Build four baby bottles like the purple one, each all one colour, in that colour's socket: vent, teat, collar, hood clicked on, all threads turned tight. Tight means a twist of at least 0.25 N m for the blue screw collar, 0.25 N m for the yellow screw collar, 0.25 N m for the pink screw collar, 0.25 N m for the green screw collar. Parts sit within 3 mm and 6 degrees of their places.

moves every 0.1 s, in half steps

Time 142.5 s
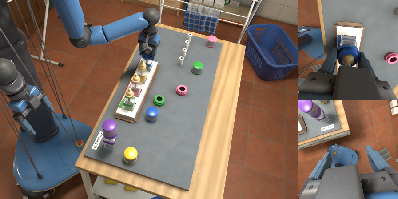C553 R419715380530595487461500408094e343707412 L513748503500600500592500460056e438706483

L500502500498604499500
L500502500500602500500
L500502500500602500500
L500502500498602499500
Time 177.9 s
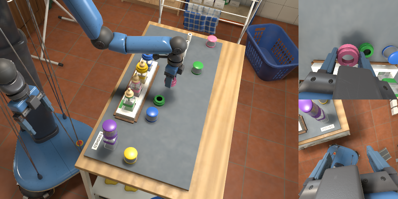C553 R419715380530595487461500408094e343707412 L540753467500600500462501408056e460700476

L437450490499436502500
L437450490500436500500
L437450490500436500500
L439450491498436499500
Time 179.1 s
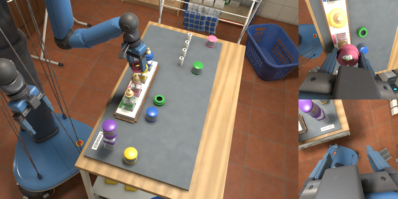C553 R419715380530595487461500408094e343707412 L501727461518598496582483445056e422707481

L494532499500490512500
hold
L500500500
hold
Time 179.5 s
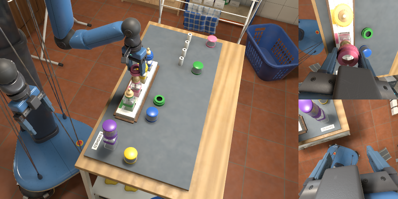C553 R420715380530595487461500408094e343707412 L500731460513599496585487449056e422707481

hold
hold
L500520500502498508500
L498542499503498515500
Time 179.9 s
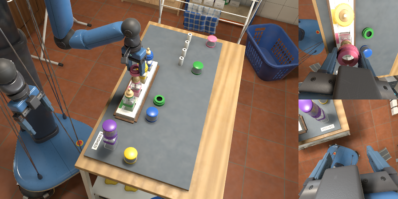C553 R419715380530595487461500408094e343707412 L500733460511599497585489449056e423707481

L500552500505500516500
L499550502506500515500
L500538500502500508500
L500526500501500503500
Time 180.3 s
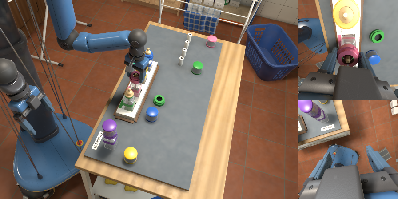C553 R420715380530595487461500408094e343707412 L500744460500600500586500449056e425707480

L497522501
L497520501
L500512500
hold
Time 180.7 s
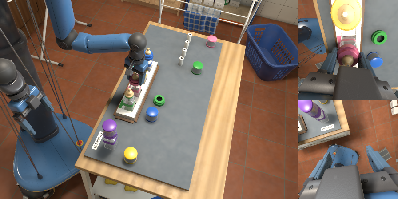C553 R419715380530595487461500408094e343707412 L500747460500600500586500449056e424707480

hold
L500502500500542500500
L500502500500584500500
L499502502500598500500
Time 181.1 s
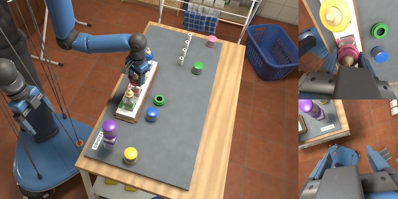C553 R419715380530595487461500408094e343707412 L500748460500600500566500425056e424707480

L499502502500600500500
L499502502502602501500
L500502500502602501500
L499502502502600501500
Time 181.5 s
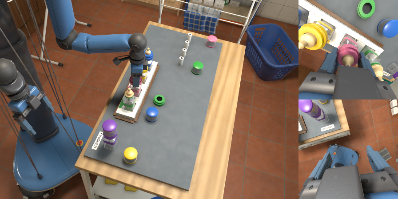C553 R419715380530595487461500408094e343707412 L500748460500600500495500400056e424707480

L497502501500600500500
L497502501500600500500
L499502502502600501500
L499502502502602501500
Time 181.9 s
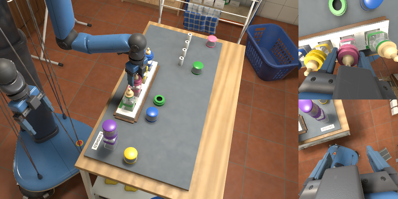C553 R419715380530595487461500408094e343707412 L500748460501600500428500431056e424707480

L499502502502600501500
L499502502502600501500
L499500502500600500500
L499500502500600500500
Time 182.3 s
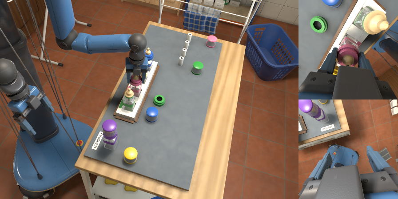C553 R419715380530595487461500408094e343707412 L500748460501600500400501491056e424707480

L499502502502598501500
L499502502502598501500
L499500502500600500500
L499500502500600500500
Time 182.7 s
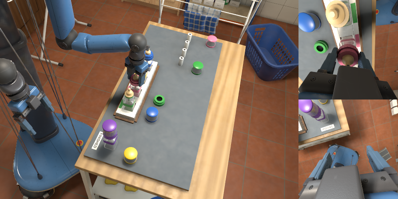C553 R419715380530595487461500408094e343707412 L500748460501600499428501570056e424707480

L499500502502600501500
L499500502502600501500
L499500502500592500511
L499500502500556500500
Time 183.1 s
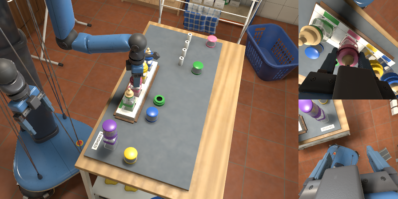C553 R420715380530595487461500408094e343707412 L500748460500600499495501600056e424707480

L500500500502520501500
hold
hold
hold
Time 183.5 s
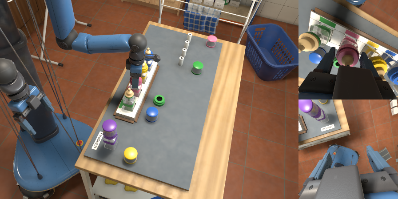C553 R420715380530595487461500408094e343707412 L500748460500600500504500600067e424707480

L500500500500492500500
L500500500500454500500
L500498500501414498500
L500498500501398498500
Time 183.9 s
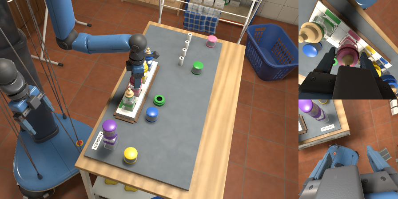C553 R420715380530595487461500408094e343707412 L500748460500600500470500595067e424707480

L500500500498396499500
L500500500498396499500
L497500501500396500500
L497500501500396500500
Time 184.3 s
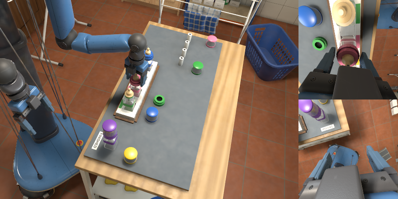C553 R420715380530595487461500408094e343707412 L500748460501600500410501544067e424707480

L500500500500396500500
L500500500500396500500
L500500500500396500500
L500500500500394500500
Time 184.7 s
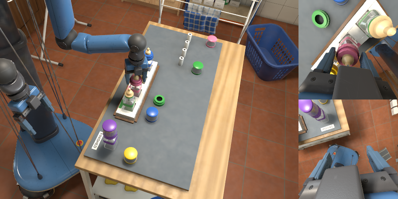C553 R420715380530595487461500408094e343707412 L500748460501600500406501466067e424707480

L500498500500394500500
L500498500500396500500
L500500500498396499500
L500500500498396499500
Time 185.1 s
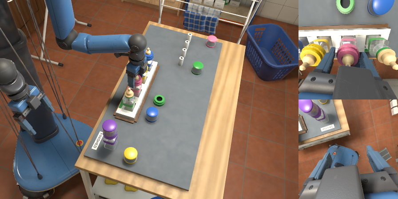C553 R420715380530595487461500408094e343707412 L500748460501600500460501408067e424707480

L500500500500396500500
L500500500500396500500
L500500500500396500500
L500498500500394500500
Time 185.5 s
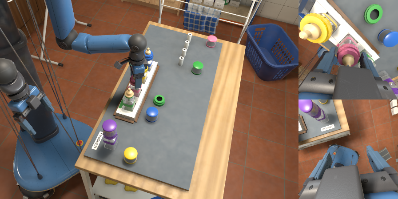C553 R420715380530595487461500408094e343707412 L500748460500600501538501407067e424707480

L500498500498394499500
L500500500498396499500
L500500500500396500500
L500500500500396500500
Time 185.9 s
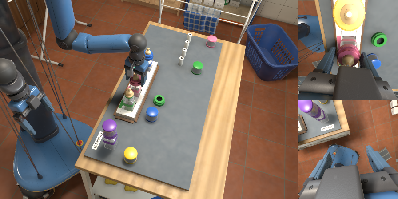C553 R419715380530595487461500408094e343707412 L500748460500600500593500464067e424707480

L500500500500396500500
L500500500500396500500
L500498500500394500500
L500498500500394500500
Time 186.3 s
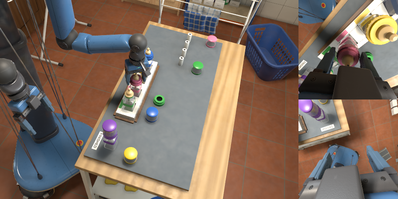C553 R420715380530595487461500408094e343707412 L500748460500600500591500542067e424707480

L500500500500404500500
L500500500501440498500
hold
L500500500500498500500
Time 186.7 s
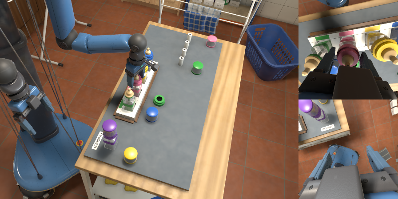C553 R420715380530595487461500408094e343707412 L500748460500600500561500579067e424707480

L499500502500500500476
hold
hold
hold
hold
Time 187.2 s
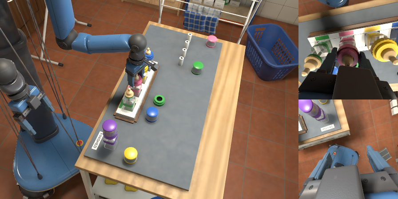C553 R420715380530595487461500408094e343707412 L500748461500600500561500579057e424707480

hold
hold
hold
L498500499499544502500
L498500499499588502500
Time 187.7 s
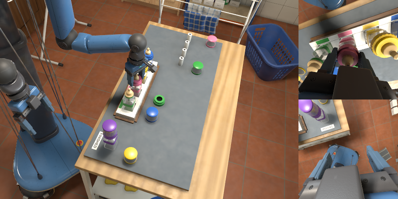C553 R420715380530595487461500408094e343707412 L500748460501600500578499562056e424707480

L498500499499602502500
L498500499499604502500
L498500499501604503500
L497500501501602503500
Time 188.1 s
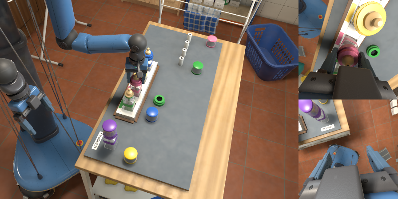C553 R420715380530595487461500408094e343707412 L500748460501600500600499498056e424707480

L497500501501602503500
L497500501501602503500
L497500501501604503500
L497500501501604503500
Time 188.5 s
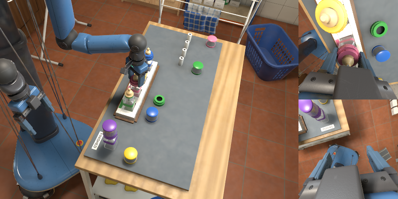C553 R420715380530595487461500408094e343707412 L500748460501600500561500421056e424707480

L497500501502602501500
L497500501502602501500
L499500502502604501500
L499502502501604503500
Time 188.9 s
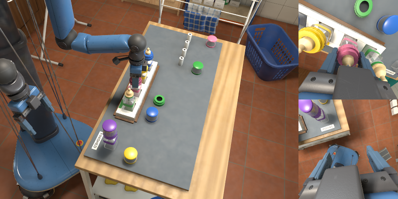C553 R420715380530595487461500408094e343707412 L500749460501600500496500400056e424707480

L499502502502602501500
L499500502502602501500
L499502502502602501500
L499502502503604499500
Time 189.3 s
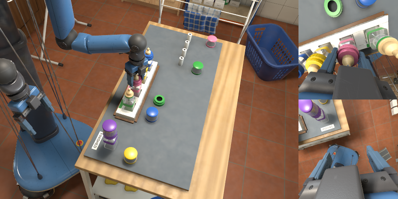C553 R419715380530595487461500408094e343707412 L500749460500600500420500440056e424707480

L499500502503604499500
L499502502503602499500
L502502501503602499500
L502502501502604501500
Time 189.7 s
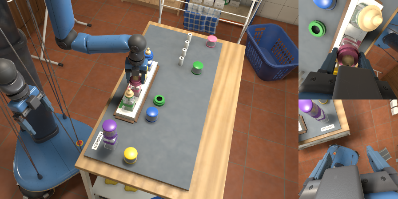C553 R419715380530595487461500408094e343707412 L500749460500600500401500515056e424707480

L502502501500604500500
L502502501501602498500
L500502500501602498500
L500502500500598500500
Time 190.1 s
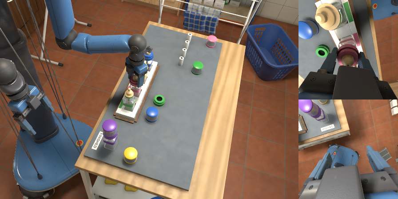C553 R419715380530595487461500408094e343707412 L500749460500600500440500580056e424707480

L502500501498568499500
L502500501498534499500
L500500500500520500500
L501500498501518498500
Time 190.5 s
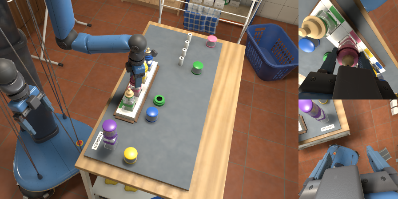C553 R419715380530595487461500408094e343707412 L500749460500600500465500594056e424707480

L500500500501518498500
L500500500500518500500
L500500500500518500500
L500500500500518500500
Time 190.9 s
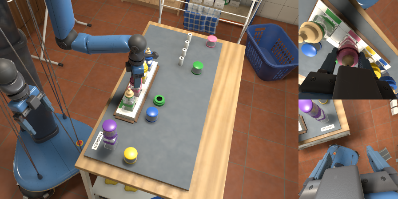C553 R420715380530595487461500408094e343707412 L500749460500600500478500597056e424707480

L500500500498520499500
L500500500498520499500
L500500500500518500500
L500500500500514500500
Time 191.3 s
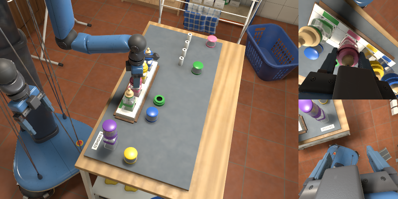C553 R420715380530595487461500408094e343707412 L500749460501600500488500599056e424707480

L500500500500510500500
L500500500500510500500
L500500500500510500500
L500500500500510500500
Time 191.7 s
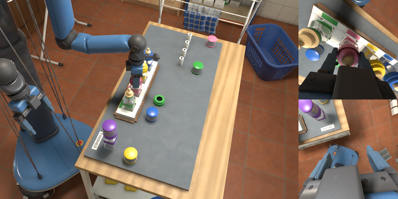C553 R420715380530595487461500408094e343707412 L500749460501600500493500600055e424707480

L500500500500510500500
L500500500500510500500
L500500500500508500500
L500500500500508500500
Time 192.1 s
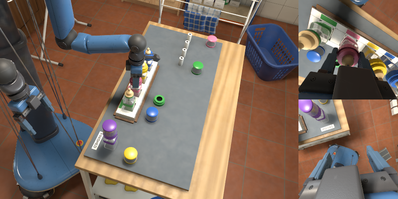C553 R419715380530595487461500408094e343707412 L500749460501600500498500600055e424707480

L499500502500510500500
L499500502500510500500
L500500500500500500500
hold
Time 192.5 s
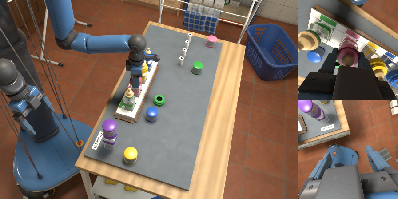C553 R419715380530595487461500408094e343707412 L500749460501600500499500600055e424707480

hold
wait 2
L500500500500500500517
hold
hold
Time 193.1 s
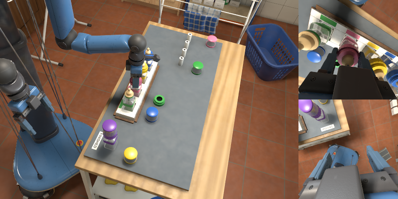C553 R419715380530595487461500408094e343707412 L500749460501600500499500600061e424707480

hold
L500496500
L500474500
L503448499500498500500
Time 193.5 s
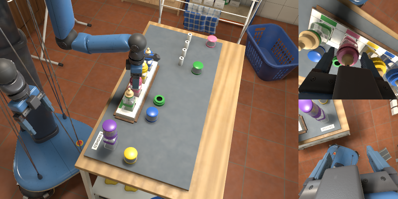C553 R420715380530595487461500408094e343707412 L500747460501600500499500600072e424707480

L516444495498486495500
L537454491496472491505
L556482486499458497500
L573510481501446507500
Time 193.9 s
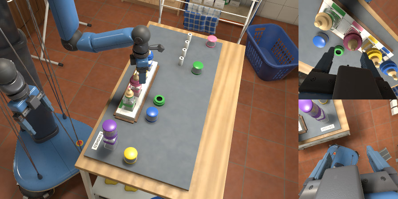C553 R419715380530595487461500408094e343707412 L507738458505600499479502598072e432707478

L581522479500442509500
L581524479502442505500
L573532481501448503500
L560546483500454500500
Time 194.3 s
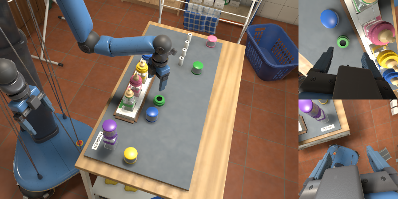C553 R420715380530595487461500408094e343707412 L525744454499600500440499580077e450704473

L534566492499472497500
L511584497499490497500
L500582500
L497566501
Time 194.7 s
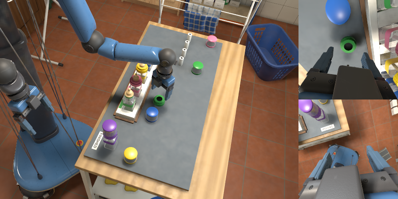C553 R419715380530595487461500408094e343707412 L530760453499600500429500571077e453703473

L497536501
L497512501
hold
hold
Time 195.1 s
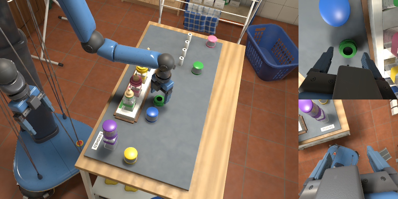C553 R420715380530595487461500408094e343707412 L529765453500600500430500571077e452703473

L500506500500478500500
L500514500500456500500
L503518499500444500500
L502518501500438500500
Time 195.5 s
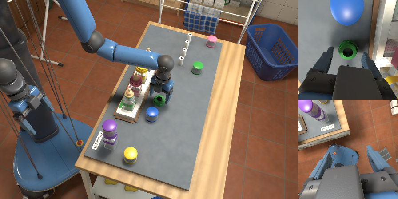C553 R419715380530595487461500408094e343707412 L530768453500600500413500548077e452703473

L500520500500436500500
L498520499500436500500
L500518500500436500500
L500518500500440500500
